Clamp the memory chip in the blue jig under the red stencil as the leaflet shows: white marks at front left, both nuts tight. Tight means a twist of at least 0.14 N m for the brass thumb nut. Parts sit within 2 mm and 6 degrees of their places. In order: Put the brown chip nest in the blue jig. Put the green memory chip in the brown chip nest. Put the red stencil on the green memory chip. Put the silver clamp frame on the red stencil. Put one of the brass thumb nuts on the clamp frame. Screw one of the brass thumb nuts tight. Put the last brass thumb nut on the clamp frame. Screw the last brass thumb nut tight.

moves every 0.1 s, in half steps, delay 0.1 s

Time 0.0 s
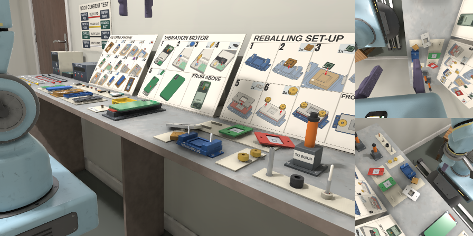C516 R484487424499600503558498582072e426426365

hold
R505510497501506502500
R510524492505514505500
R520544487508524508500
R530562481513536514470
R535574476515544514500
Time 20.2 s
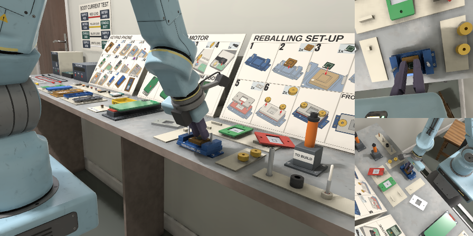C516 R518552393536587534569501427021e471440340

R502496499
R502488499
R499478498
R497468495
R498462491502500501519
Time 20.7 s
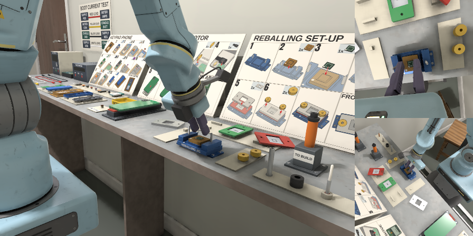C516 R518548393536587535569501427021e465436344

R499468489
R499476489500500500500
hold
R501498498
hold
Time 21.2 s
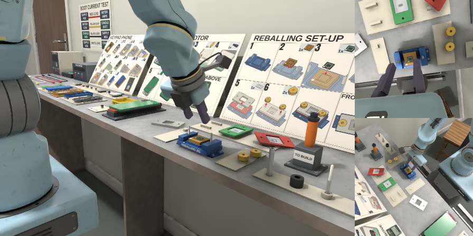C516 R518542391536587535569501427040e457432347

hold
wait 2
R508500500499504504500
R516500500496508507500
R520500503495510509500
R522498502495510509500
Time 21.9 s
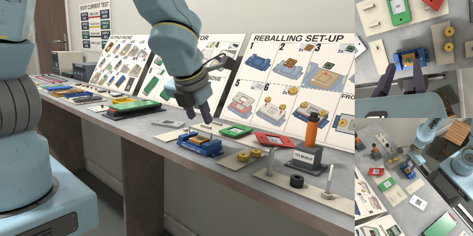C516 R520543391534589532566502425040e458432356

R523500500495512509500
R524500502495512509500
R524500502495512509500
R531502500497514512519
R543502501496522514500
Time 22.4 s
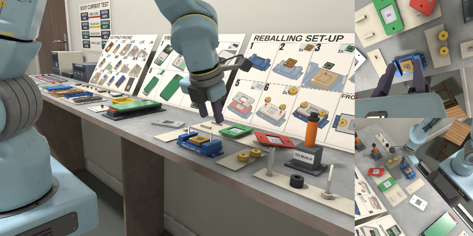C516 R527543391528593525557505418040e462433365

R553502502499526512500e533518548
R555502504504528509500e532520544
R559502503508530502500
R559502503508530492500
R557502503511530482500
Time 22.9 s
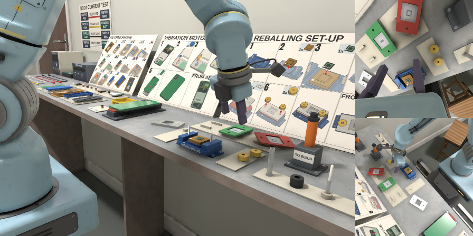C516 R542544392527594520533510406059e470438374

R557502505513530474500
R553506502512528472500
R541516501509524473500
R533522501507520475500
R531522500504520476500
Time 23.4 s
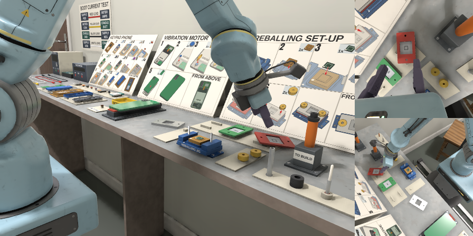C516 R556547393554582518510516402059e479442365

R527518501504518478500
R522516502503512482500
R514512502503506488500
R506508502502502494500
hold
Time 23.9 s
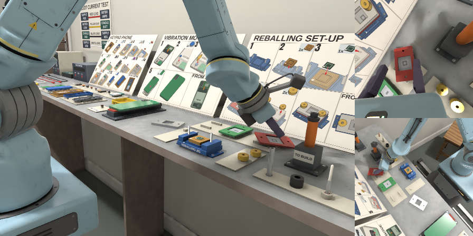C516 R561551393566574514502518402059e487448356

hold
R504512501
R507522504
R509524505501502502500
R505520503
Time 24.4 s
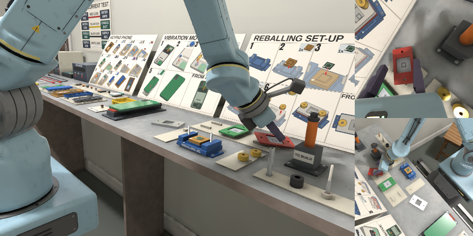C516 R562554393566574514502518402059e491451356

R502516501500500500500
R499512502500500500496
R499506504
R499502504
R499500504
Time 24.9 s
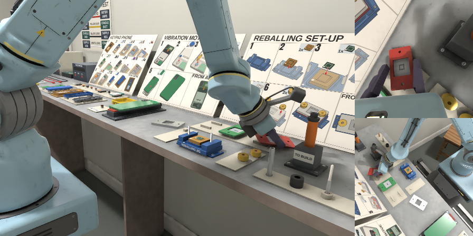C516 R563557394566574514501518402055e493453356

hold
R500500500500500500460
R500500500500500500460
R500500500500500500490
R500500500500500500490
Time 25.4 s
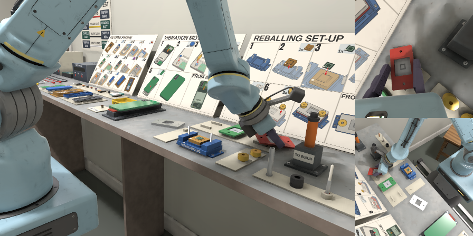C516 R563557395566574514501518402051e493453356

R500500500500500500490
hold
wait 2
R500492500
R498482499
R482470497499508498500
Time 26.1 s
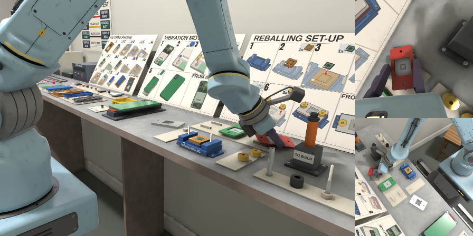C516 R563556395566574514501518402051e491451357

R460460496497518497500
R434452493493532494500
R414452489489542493500
R402470488487546494500
R400490486489548495500
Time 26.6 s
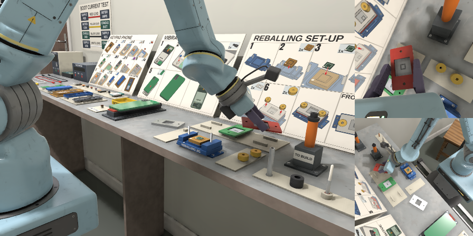C516 R547545393570571492476513404051e474439369

R403500484486548496500
R402500486486548496500
R401500490486548498500
R405502491488546499500
R427506493489534501500
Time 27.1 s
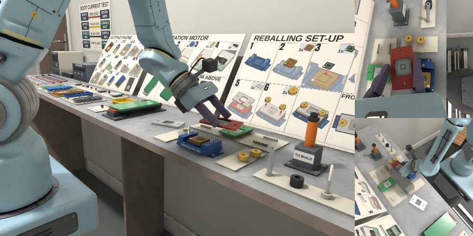C516 R520544389561565455437504422051e468438381

R456508494493522502500
R480508497496512501500
hold
R500502500
hold
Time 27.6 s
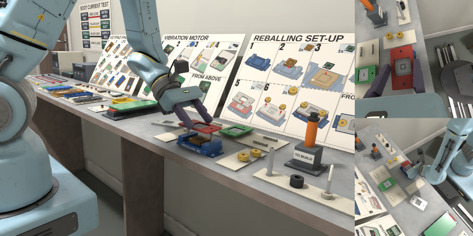C516 R512545388553563443427500432051e469439385

hold
R500502500
R500504500501500502500
R502506501
R502504501
R499506502
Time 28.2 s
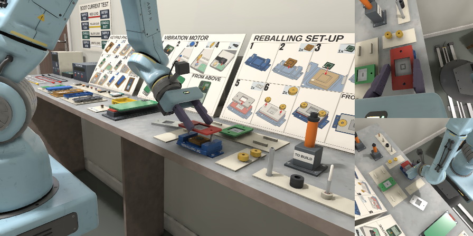C516 R512546388552564444427500432051e470440385

R499508502
R500510500
R500512500
R500512500
R500510500
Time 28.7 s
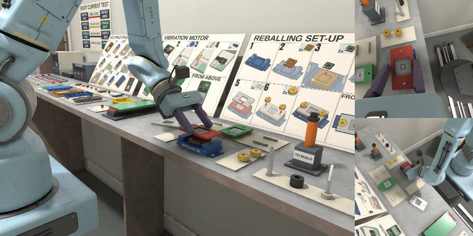C516 R512549388552564444427500432051e473441386

R500510500
R500510500
R500510500
R498506499
R500504500
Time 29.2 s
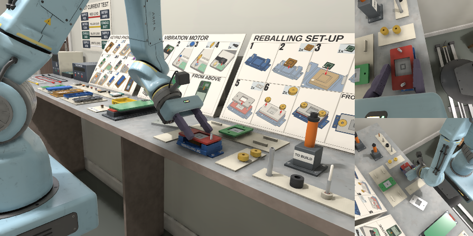C516 R512552388552564444427500432051e475443387

R500504500
R500504500
R500500500
hold
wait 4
R500500500500500500514
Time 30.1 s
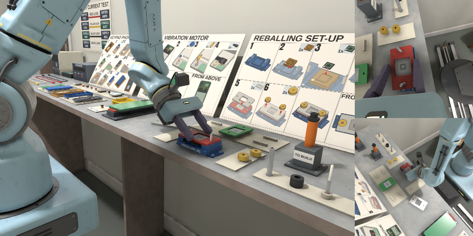C516 R512552388553564444427500432051e475443388

R498500499500500500507
R499498498
R499498498
hold
hold
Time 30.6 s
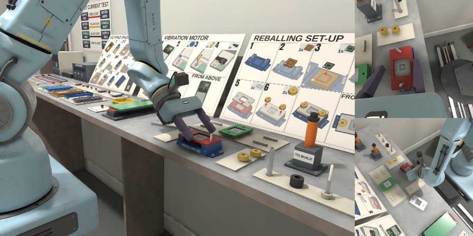C516 R511552388553564444427500432058e475443387

hold
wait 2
R500490500
R497480503
R492468516500496500500
R485460533500492500500
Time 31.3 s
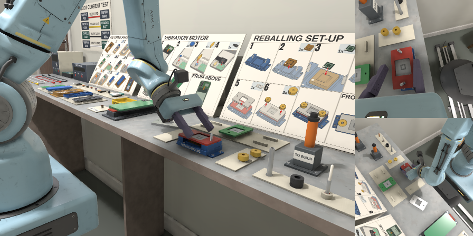C516 R511548389553564444428500431058e471440386

R475472555502486501500
R468492574501482502500
R465500584501480502500
R463500585501480502500
R463500585501480502500
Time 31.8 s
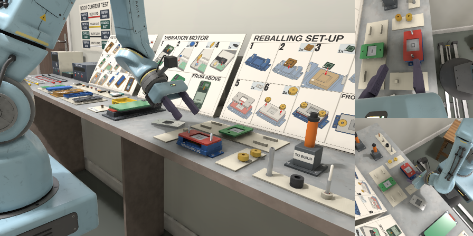C516 R503544407560565454439500421058e464439392

R465506586501480502500e500514537
R466522582501482502500e512524547
R466536580501482502500e518534558
R473536561502484501500
R484524537502490501500
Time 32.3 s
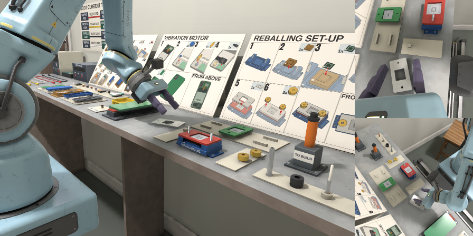C516 R493549429566567466454500411058e466445406

R493514517
R498508506
R501504498
hold
hold
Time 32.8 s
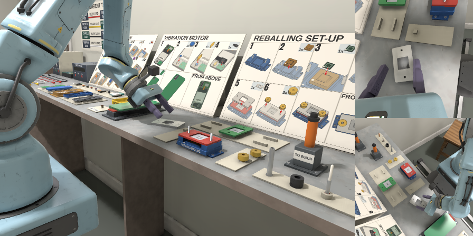C516 R492552432567567468456500410058e467447408

hold
R506510500
R513518497498500501500
R513520497
R509518498
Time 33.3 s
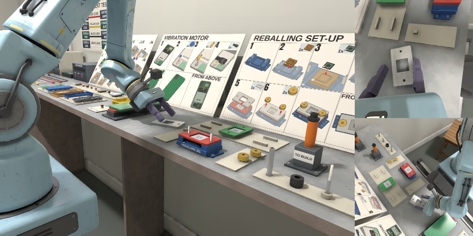C516 R494555432566567467456499410058e469449410

R504516499
R502512501500498500497
R501506502
R501504504
R501502504
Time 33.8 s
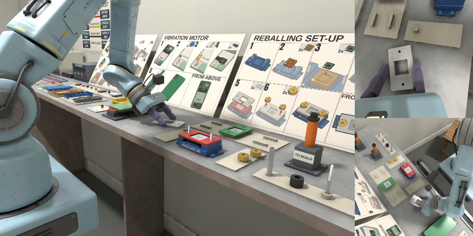C516 R495558432566567468457499410055e471451411

hold
hold
R500500500500500500460
R500500500500500500460
R500500500500500500460
R500500500500500500490
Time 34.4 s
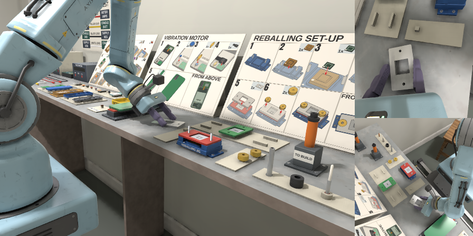C516 R495558433567567468457499410052e471451412

R500500500500500500490
R500500500500500500490
hold
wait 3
R500492500
R501480496
